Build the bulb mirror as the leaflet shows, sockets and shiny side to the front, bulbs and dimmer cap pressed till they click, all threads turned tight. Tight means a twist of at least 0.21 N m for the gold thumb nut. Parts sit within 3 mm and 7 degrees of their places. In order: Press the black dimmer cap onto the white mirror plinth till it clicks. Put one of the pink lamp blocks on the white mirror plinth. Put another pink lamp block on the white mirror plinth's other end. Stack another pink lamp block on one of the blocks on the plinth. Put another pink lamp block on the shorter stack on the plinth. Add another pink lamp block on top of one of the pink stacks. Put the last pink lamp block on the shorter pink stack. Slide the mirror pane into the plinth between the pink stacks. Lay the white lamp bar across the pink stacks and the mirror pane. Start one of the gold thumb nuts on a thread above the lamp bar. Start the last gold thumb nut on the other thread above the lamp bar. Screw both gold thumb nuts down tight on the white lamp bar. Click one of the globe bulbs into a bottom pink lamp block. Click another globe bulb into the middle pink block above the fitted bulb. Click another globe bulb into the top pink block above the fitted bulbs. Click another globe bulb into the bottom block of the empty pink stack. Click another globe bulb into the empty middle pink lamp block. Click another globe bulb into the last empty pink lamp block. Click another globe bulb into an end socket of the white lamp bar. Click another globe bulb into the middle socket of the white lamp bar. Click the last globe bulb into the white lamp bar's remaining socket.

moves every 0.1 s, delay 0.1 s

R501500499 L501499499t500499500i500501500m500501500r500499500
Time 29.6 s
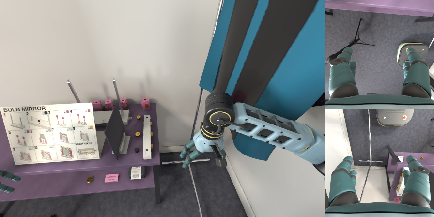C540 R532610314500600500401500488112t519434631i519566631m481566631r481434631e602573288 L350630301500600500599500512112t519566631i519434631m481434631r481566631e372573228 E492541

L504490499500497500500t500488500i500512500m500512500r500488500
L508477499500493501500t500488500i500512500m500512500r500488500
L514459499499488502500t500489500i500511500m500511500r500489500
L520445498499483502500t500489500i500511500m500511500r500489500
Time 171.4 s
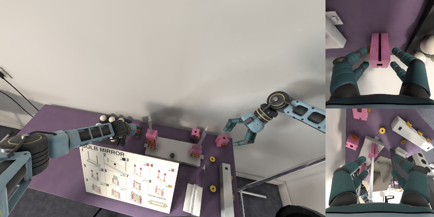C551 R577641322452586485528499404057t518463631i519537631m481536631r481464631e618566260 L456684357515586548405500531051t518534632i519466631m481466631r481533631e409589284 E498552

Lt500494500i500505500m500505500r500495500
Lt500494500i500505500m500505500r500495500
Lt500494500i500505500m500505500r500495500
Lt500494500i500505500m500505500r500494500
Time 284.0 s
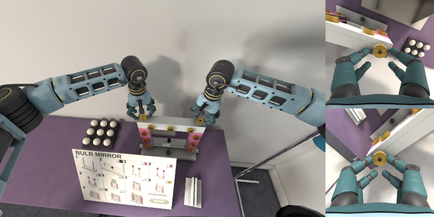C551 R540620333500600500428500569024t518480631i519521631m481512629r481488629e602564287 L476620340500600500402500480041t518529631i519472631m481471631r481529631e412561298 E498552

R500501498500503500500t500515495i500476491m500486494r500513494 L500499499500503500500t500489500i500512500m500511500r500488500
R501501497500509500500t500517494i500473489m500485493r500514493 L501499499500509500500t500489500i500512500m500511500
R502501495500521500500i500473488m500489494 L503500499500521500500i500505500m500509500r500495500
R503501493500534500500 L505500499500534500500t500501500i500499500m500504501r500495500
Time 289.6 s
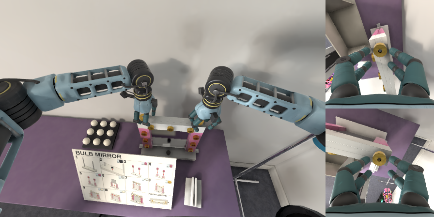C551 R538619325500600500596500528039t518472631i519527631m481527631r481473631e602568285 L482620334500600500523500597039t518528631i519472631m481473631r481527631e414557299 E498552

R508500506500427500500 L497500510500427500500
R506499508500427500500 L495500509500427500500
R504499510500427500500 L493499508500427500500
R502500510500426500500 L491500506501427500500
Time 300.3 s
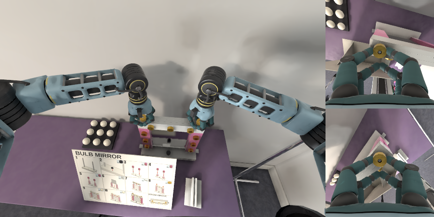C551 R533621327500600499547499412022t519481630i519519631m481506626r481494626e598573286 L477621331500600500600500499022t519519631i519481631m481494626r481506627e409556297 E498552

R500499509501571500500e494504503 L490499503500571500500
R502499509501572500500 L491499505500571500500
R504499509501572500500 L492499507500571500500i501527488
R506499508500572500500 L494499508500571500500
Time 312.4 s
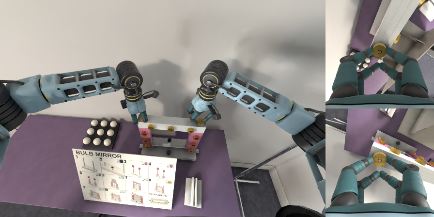C551 R536621333499600499404499472022t518481630i519519631m481505626r481494627e596576287 L473621334499600499533499406021t519518630i519481631m481495627r481505627e407556297 E498552

L500499498500501499500
hold
Lt499474487i500539476m500525483r500475482
R499499499500498500500t500513496i499479492m500492496r500508496 L500499498500499500500t499480492i500531484m500519488r500480488
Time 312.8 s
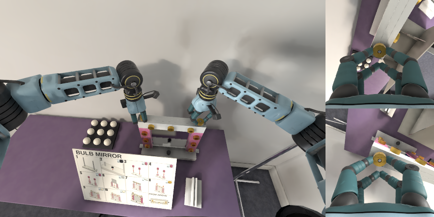C551 R536621333499600499404499472022t518481630i519519631m481505626r481494627e596576287 L473621334500600499531499405021t520518630i519481631m481495627r481505627e407556297 E498552

R498499499500490500500t500504499i500493498m500497499r500503499 L501498497500490500500t500493498i500512497m500507497r500493497
R496498498501479500500t500499500i500501500m500501500r500499500 L501496495500479500500t500501500i500499500m500499500r500501500
R494497496501460501500t500497500i500503500m500503500r500497500 L503496493500463500500t500503500i500497500m500497500r500503500e501496501
R492497493501445501500t500495500i500505500m500505500r500495500 L504497492500451500500t500505500i500496500m500496500r500504500e502499501
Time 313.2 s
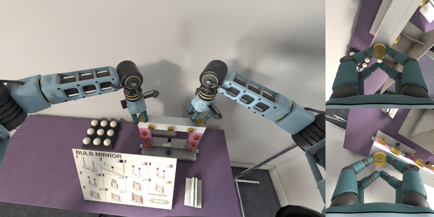C551 R536620333499600499407499462024t519480631i519520631m481506627r481493627e595576287 L473620334500600499541499409024t519519631i519479631m481494627r481506627e407556297 E498552

R493497491500434501500t500491500i500509500m500515503r500486503 L506500493500442500500t500510500i500492499m500485502r500515502e504500502
R494498489500431501500t500492500i500507500m500517504r500485504 L507502494500443500500t500506500i500491499m500483503r500516503
R496499489500430501500t500497500i500503500m500514503r500487503 L505502495500459500500i500496500m500485503r500515503
R498499488501430501500t500501500m500509502r500491502 L503501497500478500500i500501500m500491502
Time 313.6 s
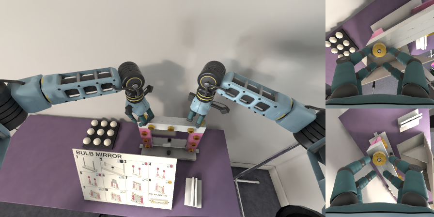C551 R533620331499600499455498411040t519471631i519528631m481518629r481482629e596574288 L475620332500600499586499450040t519527631i519472631m481482629r481518629e408556297 E498552

R501499488501430501500i500499500 Lm500495501r500505501
R503499488501431501500
R505499489500431501500m500502500 Lr500502500
R506499490500430501500r500499500
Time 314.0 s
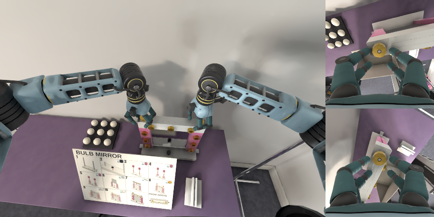C551 R533620328499600499526499404040t519472631i519528631m481526631r481474631e598572287 L476621331500600499595499467039t519528631i519472631m481474631r481526631e408556297 E498552

R508500492500430501500
R509500494500430501500
R511500496500430501500
R511499498500430501500
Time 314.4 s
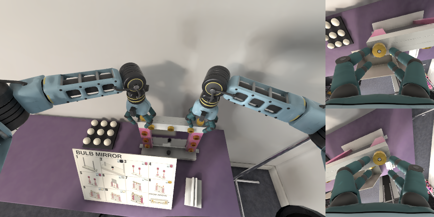C551 R536620325499600498593500464040t519472631i519528631m481527631r481473631e601569285 L476621331500600499594499467039t519528631i519472631m481473631r481527631e408556297 E498552

R511499501501430501500
R510499503501430501500
R509500505501430501500
R507500506500430501500
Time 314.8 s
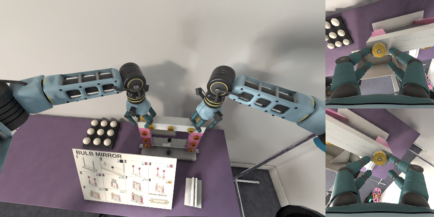C551 R539620325500600498589501546040t519472631i519528631m481528631r481473631e604567284 L476621331500600499594499467039t519528631i519472631m481473631r481527631e408556297 E498552

R505499508500431501500
R503499509500431501500
R501500510501430501500
R499501510501430501500
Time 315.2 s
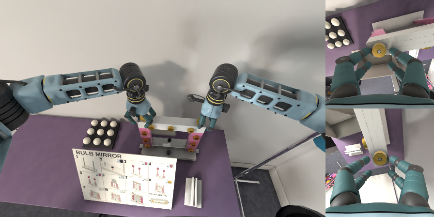C551 R542620328500600498526502597040t519472631i519528631m481528631r481473631e604566284 L476621331500600499594499467039t519528631i519472631m481473631r481527631e408556297 E498552

R496501510501430501500
R495501508501434501500e493495508
R496501505500453500500
hold
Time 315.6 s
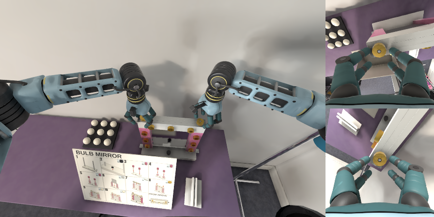C551 R541620332500600499446501584040t519472631i519528631m481528631r481473631e602565286 L476621331500600499594499467039t519528631i519472631m481473631r481527631e408556297 E498552

R499500500500492500500
hold
hold
hold
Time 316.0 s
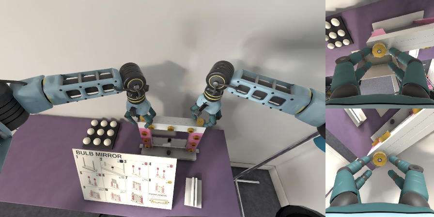C551 R541621332500600499429501570039t519472631i519528631m481528631r481473631e602564287 L476621331500600499594499467039t519528631i519472631m481473631r481527631e408556297 E498552

Rt500506500i500493500m500494500r500506500 Lt499495500i500505500m500505500r500495500
Rt500512500i500487500m500488500r500512500 Lt499489500i500512500m500511500r500489500
Rt500509500i500491500m500491500r500509500 Lt500489500m500511500r500489500
Rt500504499i500492498m500493498r500508498 Lt500498499i500504499m500504499r500496499
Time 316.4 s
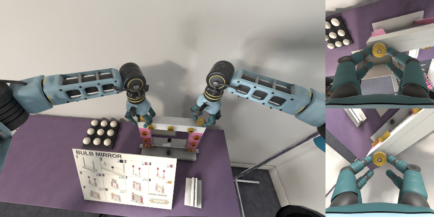C551 R541621333500600499429501571026t519479631i519522632m481521631r481480631e602564287 L476621331500600499594499467026t518520631i519478631m481479631r481521631e408556297 E498552

Rt500509496i500484493m500487494r500514494 Lt500495497i500511495m500509496r500491496
Rt500515493i500474488m500479490r500521489 Lt500488495i500521491m500517492r500483492
Rt500516494r500518491 Lt500485495i500524490m500520491r500480491
R500499498t500518493i500474488m500487494r500513494 Lt500486495m500514494r500486494
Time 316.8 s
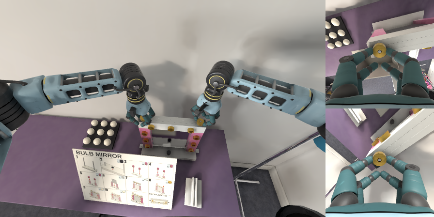C551 R541621332500600499429501571023t519480630i519519631m481506626r481494626e602564286 L476621331500600499594499467022t518519630i519480630m481493626r481508626e408556297 E498552

Ri500474489r500510496 Lt500484494i500526489m500510495r500489495
Rt500517494
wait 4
R500499498
hold
hold
R501499496500510500500 L500498498500501500500
R502499495500522500500 L500498498500502500500
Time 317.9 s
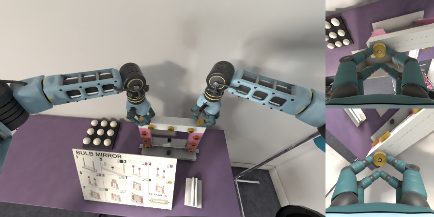C551 R541621332500600499429501571023t518481630i519520631m481506626r481495626e602564286 L476621331500600499594499467022t518518630i519480630m481494626r481506626e408556297 E498552

R503499492500541499500
R504499490499557499500
R503499487499568499500
R501499487499572499500
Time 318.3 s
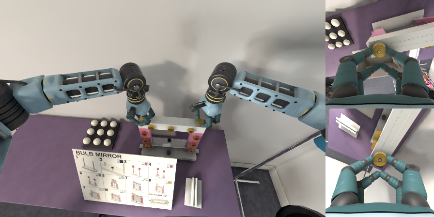C551 R542621330500600499473501596023t518481630i519520631m481506626r481495626e603564285 L476621331500600498594500466022t518518630i519480631m481494626r481506626e408556297 E498552

R498499486500572499500
R496499487500572499500
R494499488499573499500
R493499489499573499500
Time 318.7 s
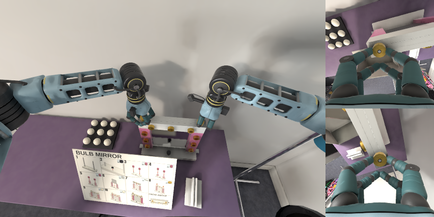C551 R541621326499600499555501583024t518481630i519522632m481506626r481495626e605566283 L476621331500600498594499466022t518518630i519480630m481494626r481506626e409556297 E498552

R494499489498574499500
R494499487498574499500i500471487r500511494e493504505
R495499485497574499500 L501498497501500500500i500523490r500490495
R492499482497574500500t500508497i500471486m500486494r500513494
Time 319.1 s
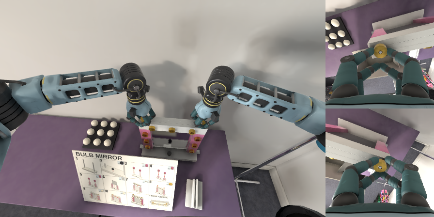C552 R538620326499600501599500515010t519492627i519519632m481507626r481496626e603568281 L477621328500600498594499465021t518520630i519482630m481494626r481506626e409556294 E498552

R490499484494588500500t500506499i500472487m500486495r500510496
R488499488488611503500t500502500i500473487m500487497r500508497
R487499492484633506500t500499502i500476488m500489499r500502500 Lt501487495i500527488
R496497495499499500500t500496503i500478489m500490501r500499502 L496498495 B500500500
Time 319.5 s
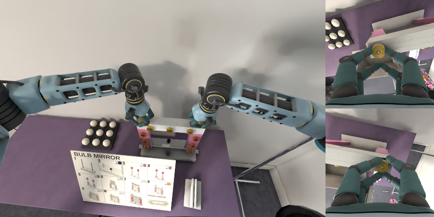C552 R534620326499599516600500507007t519498625i519521635m481512624r481500624e601568281 L475620329499600498594500466022t518516630i519478631m481494626r481506626e405555294 E498552

R497497495i500478489e500497501 L496499496500500499500
Rt500498501e501498500
Rt500498500i500480489m500491503r500496504 Li500530486
Rt499500500i500483491m500492503r500500503
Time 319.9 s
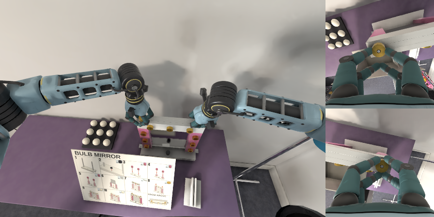C551 R534620327496596528598498521005t519494628i519515633m481510626r481497626e605567280 L475621330500600499594500466022t519517630i519479631m481494626r481506626e406556296 E498552

Rt500491503i500502499m500507504r500489504
Ri500504500m500510505 Li500527487
Ri500505500m500512505
R500503498497507500500i500504501m500512505
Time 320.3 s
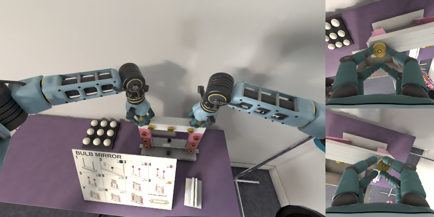C551 R535619328498599517599499513011t519487630i519514630m481508628r481487630e604568282 L476621330500600499594499466022t519518630i519481631m481494626r481506626e408556296 E498552

Rm500513505
Rt500496500i500507501m500518504r500495500 Lt499483493i501529486m500513494r500488494
Rt500485501i500519501m500532503r500485501 Lt499473487i501541474m500525483r500475483
Rt500486500i500522500m500536502r500486500 L498498497500501501500t499469482i501546466m500530476r500470476
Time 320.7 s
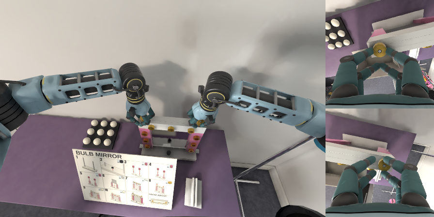C551 R535619328499599516600500509017t519483631i519516630m481511629r481483631e603568283 L476621331501600499594499465021t519519630i519481630m481495626r481506626e408556296 E498552

Ri500523500m500537501r500490500 L498498497500505501500t500468482i501546466m500530476r500470476
Ri500523501m500537501 L498498497500509501500i501545466
Ri500522501m500537500 L498498497500514500500i501544466
Ri500523501m500537500 L497498498500517500500
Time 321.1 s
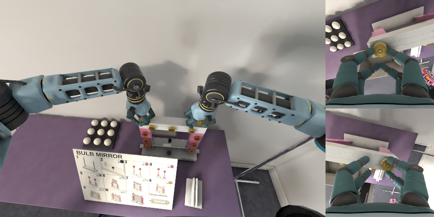C551 R534619327498599515600500508036t519471631i519523629m481521629r481471631e604569284 L476621331500600499591499459020t519519630i519483630m481496626r481505626e409556296 E498552

R509502498i500524501m500537499 L497498498500520500500
Ri500524501m500538499 L497498498500520501500
Ri500525502m500539499 L498498498500516501500
Ri500526502m500539499 Li501544466
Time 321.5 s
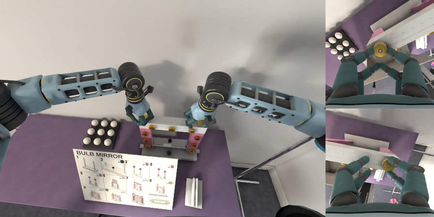C551 R534619327498599515600501508038t519470631i519525629m481524629r481471631e604569283 L476621331501600498580498439020t520519630i519483630m481496626r481505626e409556296 E498552

Ri500527502m500540499 Li501544466
Ri500505501m500504500 Li502544466
Ri500487500m500479502 Li502546466
Ri500483500m500473502 Lt499470483i502546466
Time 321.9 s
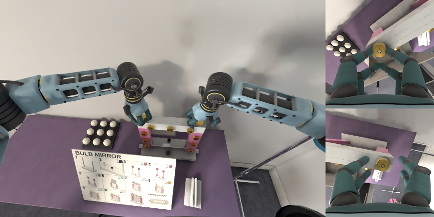C551 R535620327499599515600500508059t519470631i519546632m481554630r481470631e603569283 L474621331500600498577499436020t519518630i519481631m481496626r481505626e407556296 E498552

Ri500487499m500481500 Li502546466
Li502546465
R499499498m500495500 Li502546465
R498499498 Li502546465
